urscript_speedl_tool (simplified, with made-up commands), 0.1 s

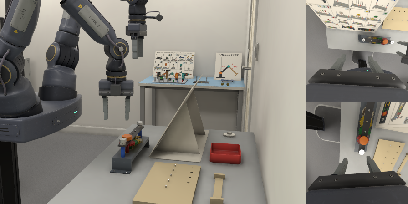R -119 291 1145, -1 100 -1, 100 1 2, 58. L -60 108 1414, 0 100 0, -22 0 -97, 70. Base. Camera 1257, 0 21 98, 100 -1 0

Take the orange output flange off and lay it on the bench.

right: speedl(in_tool([0.151, 0.069, 0.108, 0.01, 0.08, 0.70]), a=5)
right: rq_move(120)
left: speedl(in_tool([-0.001, -0.005, 0.000, 0.00, 0.00, 0.00]), a=5)
left: rq_move(93)
set_base([0.000, 0.000, 0.00])
